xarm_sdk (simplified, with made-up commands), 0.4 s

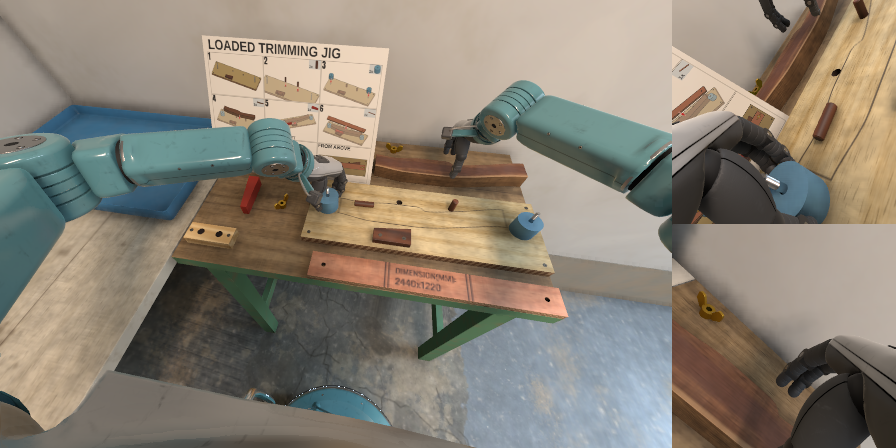R 708 -186 56, 0 0 -100, 100 0 0, 69, tips 15 4 124, 24 89 126, 6 89 125. L 554 97 36, 0 0 -100, -87 50 0, 42, tips 16 -17 124, 24 -74 125, 7 -74 125. Base. Camera 170 12 488, 57 10 -82, 17 -99 0
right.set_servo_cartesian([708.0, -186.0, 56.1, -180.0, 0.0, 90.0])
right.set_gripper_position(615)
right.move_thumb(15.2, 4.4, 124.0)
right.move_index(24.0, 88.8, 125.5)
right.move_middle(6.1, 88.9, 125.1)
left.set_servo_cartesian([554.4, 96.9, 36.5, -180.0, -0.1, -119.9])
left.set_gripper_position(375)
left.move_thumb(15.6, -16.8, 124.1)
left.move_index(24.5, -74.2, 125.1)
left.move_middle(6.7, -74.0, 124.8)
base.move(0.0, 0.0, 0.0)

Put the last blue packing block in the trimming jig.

right.set_servo_cartesian([709.0, -185.8, 46.6, -180.0, 0.0, 90.0])
right.set_gripper_position(611)
right.move_thumb(15.3, 4.4, 123.8)
right.move_index(24.0, 89.1, 125.5)
right.move_middle(6.1, 88.8, 125.5)
left.set_servo_cartesian([554.3, 97.4, 36.7, -179.9, -0.2, -119.9])
left.set_gripper_position(243)
left.move_thumb(17.2, -26.7, 123.1)
left.move_index(23.0, -68.7, 124.6)
left.move_middle(6.7, -69.0, 124.3)
base.move(0.1, -0.1, 0.0)
